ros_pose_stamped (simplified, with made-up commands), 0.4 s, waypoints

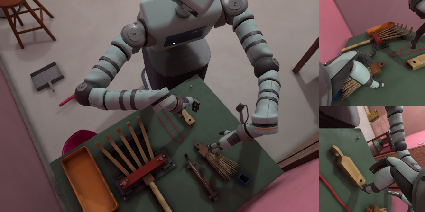R 507 -109 62, 29 10 -95, -34 94 0, 46, tips 13 10 104, 18 68 106, 4 69 105. L 645 -53 67, -40 -21 -89, -47 88 0, 58, tips 13 -4 105, 18 -74 106, 4 -75 105. Base. Camera 859 -295 947, -43 9 -90, 30 95 -5
right_pose: {position: {x: 0.5066, y: -0.1086, z: 0.0621}, orientation: {x: -0.172, y: 0.972, z: 0.026, w: 0.155}}
right_gripper: {position: 0.0457}
right_thumb: {thumb_x: 0.0127, thumb_y: 0.0102, thumb_z: 0.1043}
right_index: {index_x: 0.0177, index_y: 0.0679, index_z: 0.1057}
right_middle: {middle_x: 0.0035, middle_y: 0.0691, middle_z: 0.1053}
left_pose: {position: {x: 0.6452, y: -0.0531, z: 0.0666}, orientation: {x: 0.234, y: -0.944, z: 0.056, w: 0.225}}
left_gripper: {position: 0.0580}
left_thumb: {thumb_x: 0.0129, thumb_y: -0.0039, thumb_z: 0.1046}
left_index: {index_x: 0.0177, index_y: -0.0743, index_z: 0.1055}
left_middle: {middle_x: 0.0035, middle_y: -0.0748, middle_z: 0.1053}
base: {forward: 0.0000, left: 0.0000, turn_left: 0.000}

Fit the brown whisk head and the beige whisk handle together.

right_pose: {position: {x: 0.4954, y: -0.0884, z: 0.0610}, orientation: {x: -0.197, y: 0.968, z: 0.030, w: 0.153}}
right_thumb: {thumb_x: 0.0128, thumb_y: 0.0100, thumb_z: 0.1043}
right_index: {index_x: 0.0177, index_y: 0.0675, index_z: 0.1057}
right_middle: {middle_x: 0.0035, middle_y: 0.0684, middle_z: 0.1053}
left_pose: {position: {x: 0.6454, y: -0.0532, z: 0.0665}, orientation: {x: 0.234, y: -0.944, z: 0.056, w: 0.224}}
left_gripper: {position: 0.0579}
left_thumb: {thumb_x: 0.0129, thumb_y: -0.0036, thumb_z: 0.1045}
left_index: {index_x: 0.0177, index_y: -0.0744, index_z: 0.1055}
left_middle: {middle_x: 0.0035, middle_y: -0.0750, middle_z: 0.1052}
base: {forward: 0.0164, left: 0.0048, turn_left: -0.051}
